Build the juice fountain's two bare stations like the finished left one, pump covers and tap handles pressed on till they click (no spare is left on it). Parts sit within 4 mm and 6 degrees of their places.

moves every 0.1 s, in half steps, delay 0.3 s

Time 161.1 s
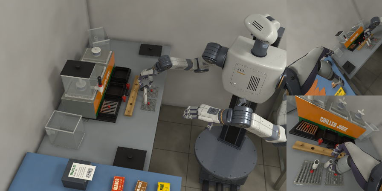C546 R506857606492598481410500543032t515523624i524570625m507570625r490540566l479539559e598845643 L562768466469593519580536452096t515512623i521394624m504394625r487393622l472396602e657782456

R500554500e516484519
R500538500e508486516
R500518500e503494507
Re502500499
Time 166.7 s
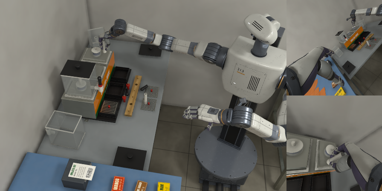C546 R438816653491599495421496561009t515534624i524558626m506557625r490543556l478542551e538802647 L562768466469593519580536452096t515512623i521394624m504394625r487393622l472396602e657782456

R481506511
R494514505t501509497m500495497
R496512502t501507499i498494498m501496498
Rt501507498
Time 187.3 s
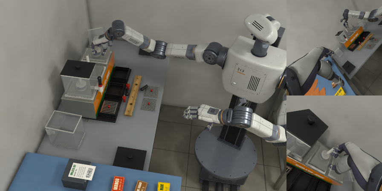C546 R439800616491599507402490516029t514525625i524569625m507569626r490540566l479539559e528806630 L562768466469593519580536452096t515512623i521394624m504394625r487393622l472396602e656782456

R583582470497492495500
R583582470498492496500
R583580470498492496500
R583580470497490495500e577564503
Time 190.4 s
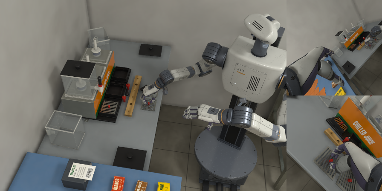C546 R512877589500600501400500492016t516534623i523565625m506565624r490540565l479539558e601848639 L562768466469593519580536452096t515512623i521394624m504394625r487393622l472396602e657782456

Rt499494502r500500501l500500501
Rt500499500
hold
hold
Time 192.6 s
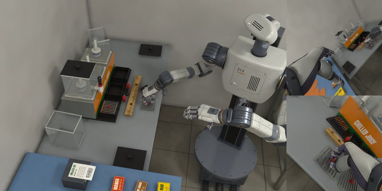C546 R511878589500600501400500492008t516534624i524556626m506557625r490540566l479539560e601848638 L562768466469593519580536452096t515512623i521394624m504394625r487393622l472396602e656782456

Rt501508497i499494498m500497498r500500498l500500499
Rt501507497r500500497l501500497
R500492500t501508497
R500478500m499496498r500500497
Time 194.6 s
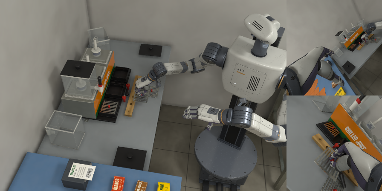C546 R497864597496600503401496489002t515536624i525551626m506554625r490542556l478541551e590845642 L562768466469593519580536452096t515512623i521394624m504394625r487393622l472396602e656782456

R411464546503498507500
R413478537503498505500
R412496528
R415508521502500504500
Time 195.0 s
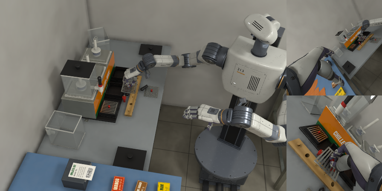C546 R479855608489599505401490487002t515536624i525551626m506554625r490542556l478541551e577839646 L562768466469593519580536452096t515512623i521394624m504394625r487393622l472396602e657782456

R433516512
R453520509
R478530504
R492538502
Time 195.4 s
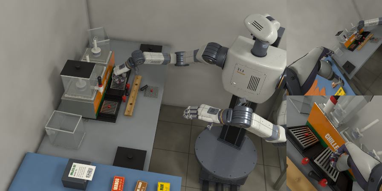C546 R462854613488599506402489486002t515536624i525551626m506554625r490542556l478541551e565834645 L562768466469593519580536452096t515512623i521394624m504394625r487393622l472396602e657782456

R498532501
R500516500
R500504500
hold
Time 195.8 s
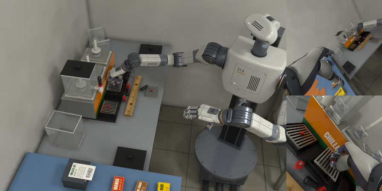C546 R457861614487599507402488486002t515536624i525551626m506554625r490542556l478541551e562834643 L562768466469593519580536452096t515512623i521394624m504394625r487393622l472396602e656782456

hold
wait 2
R502506499497504504500
R503514496494506507500
R503520496494506507500
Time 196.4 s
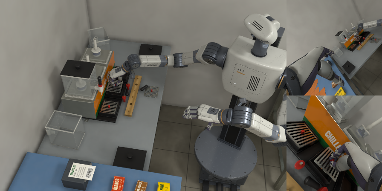C546 R457862614487599507402488486002t515536624i525551626m506554625r490542556l478541551e562835643 L562768466469593519580536452096t515512623i521394624m504394625r487393622l472396602e656782456

R501518497
R501512497t501512497i497493497r500501499l500501500
R503506496
R504502494499500498500
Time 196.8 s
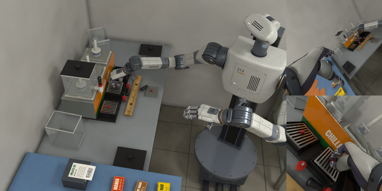C546 R457865614483599504402484490002t515536624i525551626m506554625r490542556l478541551e565838641 L562768466469593519580536452096t515512623i521394624m504394625r487393622l472396602e656782456

R506502493496500497500
R503504496492500493500
R499506503489500490500
R496508506486500489500e489488505
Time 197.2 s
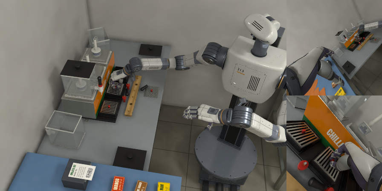C546 R457866613484599504402484490002t515536625i524551626m506554626r490543556l478542551e565839641 L562768466469593519580536452096t515512623i521394624m504394625r487393622l472396602e656782456

R496508506487500491500
R498506505490500494500
R497504504
R497504504
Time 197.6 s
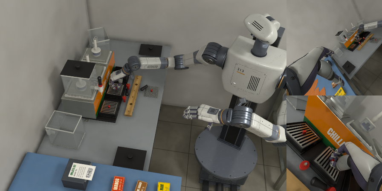C546 R457868613490599496401490491002t515536625i524552626m506554626r490543556l478542551e564838641 L562768466469593519580536452096t515512623i521394624m504394625r487393622l472396602e656782456

hold
hold
hold
hold
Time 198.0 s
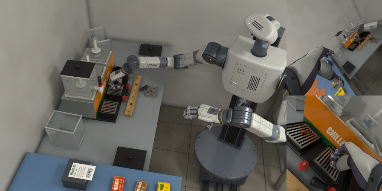C546 R457869613492599493401492491002t515536625i524552626m506554626r490543556l478542551e563837641 L562768466469593519580536452096t515512623i521394624m504394625r487393622l472396602e657782456

R500502500t501506498i499496498m500497498
R500498500t500499500i500499500m500499500
R502484499t500498500i500502500m500502500
R502470495t500496500i500504500m500504500
R505466482499502503500t500491499i500513499m500511499r500499502l500499501
R510474464497504504500t500489500i500518500m500514500r500498506l501498505
R517478437497506508500t500492500i500513500m500511500r500498506l500499503
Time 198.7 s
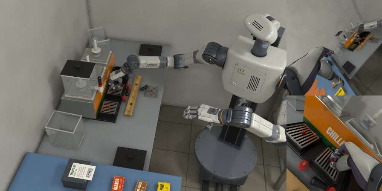C546 R457867613492599493401492491006t515534625i524553626m506556626r490543556l478542551e563837641 L562768466469593519580536452096t515512623i521394624m504394625r487393622l472396602e657782456

R523476414498510510500r500498504l501499506
R528472396497512512500m500501500r500500504l500499504
R531468388495512513500r500500504
R528466385496512515500
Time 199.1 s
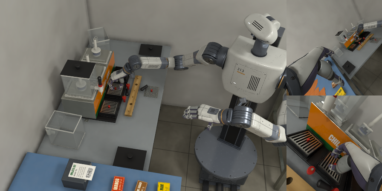C546 R459862605488599492401488494030t515524625i524569626m506569626r490540561l478540555e563838640 L562768466469593519580536452096t515512623i521394624m504394625r487393622l472396602e657782456

R519466387496512515500t500501500r500500502l501500501
R504466387496512515500
R489466388496512515500e456512426
R470466390496512515500e445502417
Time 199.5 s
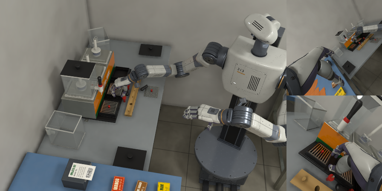C546 R464855582478597491402478503031t515524625i524569626m506569626r490540565l478539559e563844631 L562768466469593519580536452096t515512623i521394624m504394625r487393622l472396602e657782456

R453468396495512513500e441494413
R434468407495512513500
R423472417497512512500
R413474424497510512500
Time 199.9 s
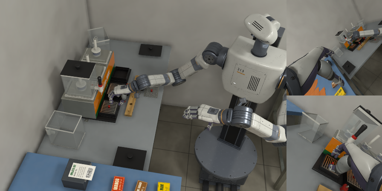C546 R461848561467594491406468512030t515524625i524569626m506569626r490540566l479539559e556847616 L562768466469593519580536452096t515512623i521394624m504394625r487393622l472396602e656782456

R407474429497510512500
R405476434497510512500
R405476434497510512500
R406476432497510512500
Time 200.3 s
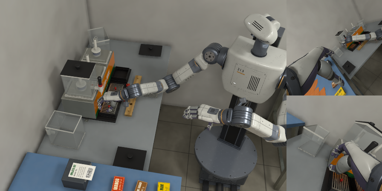C546 R445843544459591492410461520030t515524625i524569626m506569626r490540566l479539559e544843598 L562768466469593519580536452096t515512623i521394624m504394625r487393622l472396602e656782456

R408476433496508511500
R422482442496506511500
R439486456497506508500
R464494475
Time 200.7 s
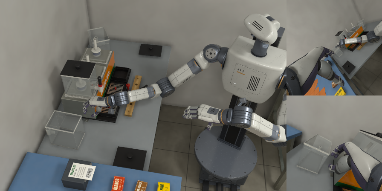C546 R426837531452587494415455527030t515524625i524569626m506569626r490540566l479539559e534833579 L562768466469593519580536452096t515512623i521394624m504394625r487393622l472396602e656782456

R483498488499502503500
R494502496
hold
R500502500
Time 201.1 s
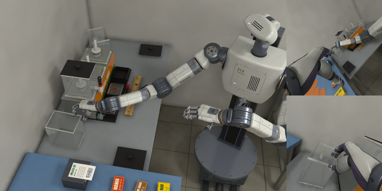C546 R415834523448585495418452531030t515524625i524569626m506569626r490540566l479539559e529820566 L562768466469593519580536452096t515512623i521394624m504394625r487393622l472396602e656782456

hold
hold
hold
R503514496500498500500
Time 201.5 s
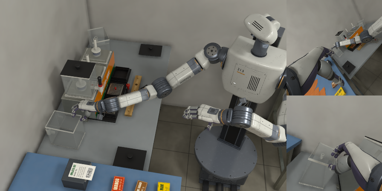C546 R414834523447585494418451531030t515524625i524569626m506569626r490540566l479539559e528819565 L562768466469593519580536452096t515512623i521394624m504394625r487393622l472396602e656782456

R506528493
R506542493500498500500
R501544497
R500546500
R500540500
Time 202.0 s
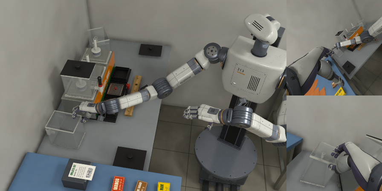C546 R415838522447585494418451530030t515524625i524569626m506569626r490540566l479539559e529820565 L562768466469593519580536452096t515512623i521394624m504394625r487393622l472396602e656782456

R500528500
R500514500
hold
hold
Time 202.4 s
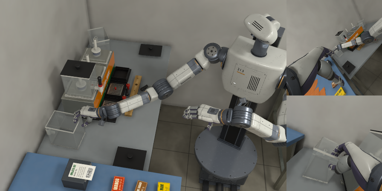C546 R415846522447585494418451530030t515524625i524569626m506569626r490540566l479539559e530822565 L562768466469593519580536452096t515512623i521394624m504394625r487393622l472396602e656782456

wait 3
Rt500506500i500494500m500495500
hold
Ri500493500m500494500
Rt500505500i500493500m500494500
Rt500504500i500493500m500494500
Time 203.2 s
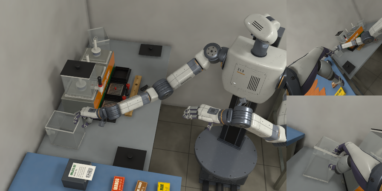C546 R415847522447585494418451530028t515525625i524569626m506569626r490540566l479539559e530822565 L562768466469593519580536452096t515512623i521394624m504394625r487393622l472396602e656782456

Rt500505500i500493500m500494500
Rt500505500m500494500
R500502500t500505500i500499499m500494500
Rt500505500m500494500
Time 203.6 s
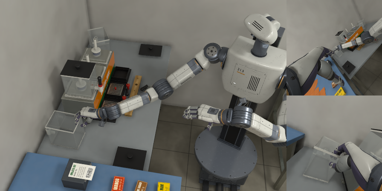C546 R415847522447585494418451530013t515532625i524560626m506561626r490540566l479539559e530822565 L562768466469593519580536452096t515512623i521394624m504394625r487393622l472396602e656782456

Rt500504499i499495499m500498499
Rt501511496i498491498m500495497r500500498l500500499
Rt501518492i497488496m499492494r500500497l500500497
Rt502521491i497487495m499491494
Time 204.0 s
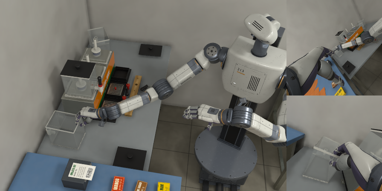C546 R415847522447585494418451530004t515537625i524557625m506554626r490540566l479539559e530822565 L562768466469593519580536452096t515512623i521394624m504394625r487393622l472396602e656782456

Rt502521491m499491495r500500497
Rr500500497l501501498
Ri498490497l501501498
Rr500500497l501501498
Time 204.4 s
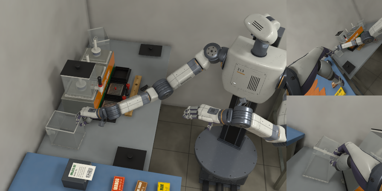C546 R415847522447585494418451530000t515538624i523553625m506553625r490540563l479539557e530822565 L562768466469593519580536452096t515512623i521394624m504394625r487393622l472396602e656782456

R501500502l500500498
R501490502
R500478500r500501497l500500498
R500466500500500504500
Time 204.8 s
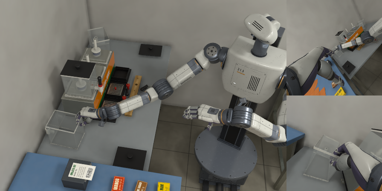C546 R415847522448585494418452530000t515538624i523553626m506553625r490540561l479540555e530822565 L562768466469593519580536452096t515512623i521394624m504394625r487393622l472396602e656782456

R502462499
R502470499t503522491i498490496m500494497r500501498l500501499
R502480499
hold
